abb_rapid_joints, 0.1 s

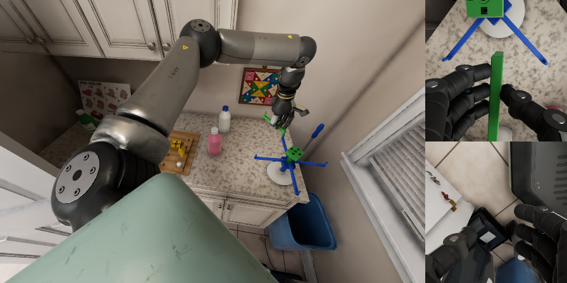R joints 12 29 -122 49 4 -17 27, 60 -327 558, -1 0 -100, 0 100 0, 40, tips 0 -30 145, 23 28 146, 0 28 146, -23 28 146. L joints 112 27 -114 76 -71 20 127, 665 183 1233, 13 -10 -99, -96 22 -16, 6, tips 0 12 144, 23 -13 146, 0 -12 146, -23 -11 146. Torso joints 939. Base. Head 45 48. Camera 111 55 1664, 47 47 -74, 70 -71 0
T_ROB_R: MoveAbsJ [11.8,29.5,-122.4,48.7,4.5,-17.3,26.5], vmax, fine, tool0;
T_ROB_R: g_MoveTo 39.8;
T_ROB_R: Set_thumb [0.0,-29.9,144.8];
T_ROB_R: Set_index [23.0,27.6,146.4];
T_ROB_R: Set_middle [0.0,27.6,146.4];
T_ROB_R: Set_ring [-23.0,27.6,146.4];
T_ROB_L: MoveAbsJ [111.8,26.8,-114.2,75.5,-71.0,20.3,126.6], vmax, fine, tool0;
T_ROB_L: g_MoveTo 6.0;
T_ROB_L: Set_thumb [0.0,11.7,144.2];
T_ROB_L: Set_index [23.0,-12.6,146.3];
T_ROB_L: Set_middle [0.0,-12.0,146.3];
T_ROB_L: Set_ring [-23.0,-11.2,146.4];
Set_torso [938.9];
Set_base [0.0,0.0,0.0];
Set_head [44.7,48.0];

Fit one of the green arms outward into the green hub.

T_ROB_R: MoveAbsJ [11.8,29.5,-122.4,48.9,4.5,-17.5,26.5], vmax, fine, tool0;
T_ROB_R: g_MoveTo 40.1;
T_ROB_R: Set_thumb [0.0,-29.8,144.9];
T_ROB_R: Set_index [23.0,27.9,146.5];
T_ROB_R: Set_middle [0.0,27.9,146.5];
T_ROB_R: Set_ring [-23.0,27.9,146.5];
T_ROB_L: MoveAbsJ [107.6,16.3,-116.5,60.6,-72.2,25.8,126.2], vmax, fine, tool0;
T_ROB_L: g_MoveTo 0.0;
T_ROB_L: Set_thumb [0.0,-11.5,132.0];
T_ROB_L: Set_index [23.0,0.4,140.5];
T_ROB_L: Set_middle [0.0,1.8,140.4];
T_ROB_L: Set_ring [-23.0,3.5,139.7];
Set_base [-0.1,0.0,0.0];
Set_head [44.6,48.0];
